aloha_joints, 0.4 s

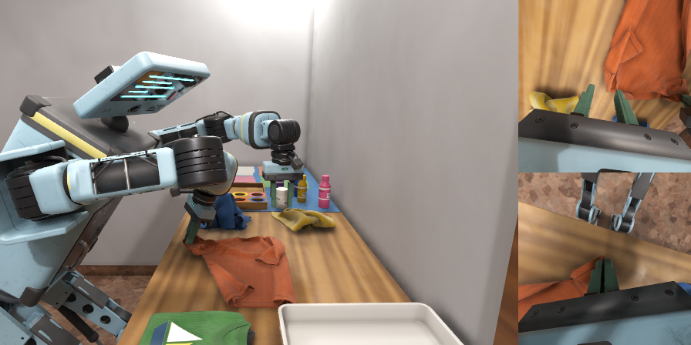R joints 136 9 -107 109 -62 71 61, 332 16 38, -34 0 -94, -46 87 16, 3. L joints 138 7 -98 64 105 -92 -27, 602 29 148, 0 1 -100, -99 -13 0, 36. Torso joints 305. Base. Camera 495 -943 455, 4 98 -22, 100 -4 2
[2.415, 0.126, -1.706, 1.111, 1.839, -1.601, -0.473, 0.33, 2.378, 0.165, -1.860, 1.909, -1.083, 1.246, 1.064, 0.03, 0.305, 0.000, 0.000, 0.000]

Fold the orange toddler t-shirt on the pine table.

[2.369, -0.001, -1.694, 0.971, 1.813, -1.591, -0.520, 0.30, 2.378, 0.166, -1.859, 1.910, -1.083, 1.246, 1.064, 0.02, 0.305, 0.000, 0.000, 0.000]
